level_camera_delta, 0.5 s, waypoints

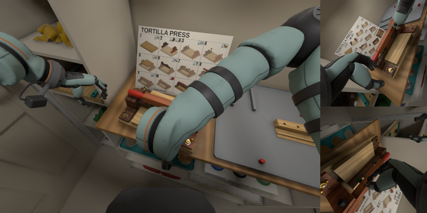R 30 349 224, 58 68 45, -76 26 59, 4, tips 13 28 104, 13 51 105, 6 37 53. L -203 303 262, 0 100 0, -72 0 -70, 38, tips 13 -14 104, 20 -64 105, 5 -65 105. Base. Camera 505, 0 79 61, 100 0 0

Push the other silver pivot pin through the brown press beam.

R499500499500500500496t501515495i503484494m500500500 L498500499500500500501t500501500m500500500 B526608619
